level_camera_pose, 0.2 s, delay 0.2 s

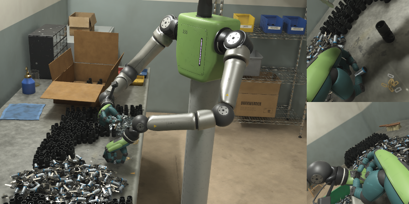R -123 706 1555, 67 31 -67, -65 -18 -74, 8, tips 17 30 107, 18 62 108, 6 45 64, -10 42 57, -22 42 52. L -128 865 1483, -1 100 -9, 100 1 -7, 3, tips 17 -33 106, 19 -59 107, 7 -44 68, -10 -42 60, -21 -40 54. Camera 865, 2 36 93, 100 -4 0
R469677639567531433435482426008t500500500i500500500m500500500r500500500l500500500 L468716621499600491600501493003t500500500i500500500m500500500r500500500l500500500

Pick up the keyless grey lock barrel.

R469677639567531433435482426000t500503498i501496498l501499500 L468716621499600491600501493012t500506501i499492500m500501505r500500502l500500502
